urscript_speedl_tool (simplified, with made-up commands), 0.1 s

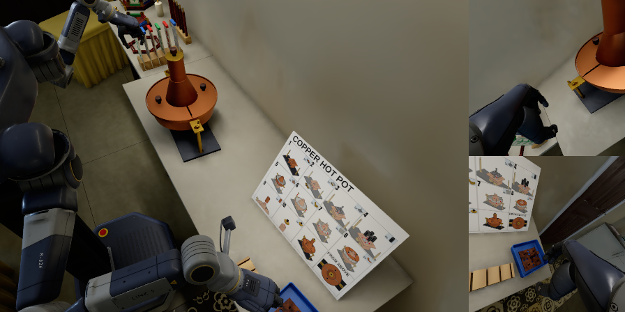R 47 769 184, 1 100 0, 97 -1 -25, 47, tips 15 16 124, 23 78 125, 6 78 125, -10 40 66, -21 39 59. L -417 697 1140, 0 100 1, -91 0 -40, 26, tips 15 -18 124, 15 -75 125, 6 -44 74, -10 -40 66, -21 -39 60. Base. Camera 1741, 0 79 62, 100 1 0

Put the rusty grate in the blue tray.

right: speedl(in_tool([0.003, -0.009, -0.003, 0.00, 0.00, 0.00]), a=5)
right: rq_move(130)
right: set_thumb([0.000, 0.000, 0.000])
right: set_index([0.000, 0.000, 0.000])
right: set_middle([0.000, 0.000, 0.000])
right: set_ring([0.000, 0.000, 0.000])
right: set_little([0.000, 0.000, 0.000])
left: speedl(in_tool([0.000, 0.000, 0.000, 0.00, 0.00, 0.00]), a=5)
left: rq_move(187)
left: set_thumb([0.000, 0.000, 0.000])
left: set_index([0.000, 0.000, 0.000])
left: set_middle([0.000, 0.000, 0.000])
left: set_ring([0.000, 0.000, 0.000])
left: set_little([0.000, 0.000, 0.000])
set_base([0.000, 0.000, 0.00])
